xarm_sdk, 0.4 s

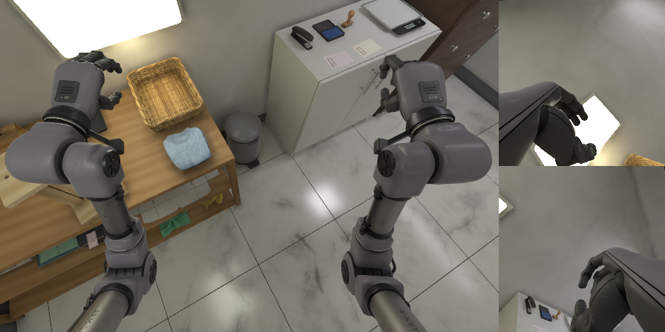R 581 -294 1210, 74 -4 -67, 67 9 74, 8, tips 15 30 108, 22 62 110, 5 43 74, -11 40 66, -27 38 59. L 580 293 1212, 74 4 -67, -67 9 -74, 36, tips 15 -21 124, 23 -72 125, 5 -73 125, -13 -72 122, -34 -74 110. Base. Head 0 66. Camera 220 0 1570, 41 0 -91, 0 -100 0
right.set_servo_cartesian([580.8, -293.7, 1210.4, 132.3, 5.4, 91.7])
right.set_gripper_position(72)
right.move_thumb(15.3, 29.7, 107.9)
right.move_index(22.3, 62.4, 109.6)
right.move_middle(5.0, 43.3, 74.1)
right.move_ring(-11.3, 40.3, 65.9)
right.move_little(-27.0, 37.6, 59.1)
left.set_servo_cartesian([580.0, 292.7, 1212.2, -132.3, 5.3, -92.0])
left.set_gripper_position(323)
left.move_thumb(14.8, -21.1, 124.4)
left.move_index(22.8, -72.3, 125.2)
left.move_middle(5.0, -72.8, 125.3)
left.move_ring(-13.1, -72.5, 121.6)
left.move_little(-33.6, -73.6, 109.7)
base.move(0.0, 0.0, 0.0)
head.move(0.0, 65.9)

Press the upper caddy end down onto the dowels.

right.set_servo_cartesian([580.9, -293.5, 1210.4, 132.3, 5.4, 91.7])
right.set_gripper_position(69)
right.move_thumb(15.4, 29.8, 107.9)
right.move_index(22.4, 62.2, 109.7)
right.move_middle(5.0, 43.3, 74.2)
right.move_ring(-11.3, 40.3, 66.0)
right.move_little(-27.5, 38.0, 58.3)
left.set_servo_cartesian([579.9, 293.2, 1212.4, -132.3, 5.2, -92.0])
left.set_gripper_position(322)
left.move_thumb(14.9, -21.0, 124.4)
left.move_index(22.9, -72.3, 125.1)
left.move_middle(5.0, -73.5, 124.6)
left.move_ring(-12.8, -72.6, 121.6)
left.move_little(-33.4, -73.8, 109.7)
base.move(-0.8, 4.8, 1.5)
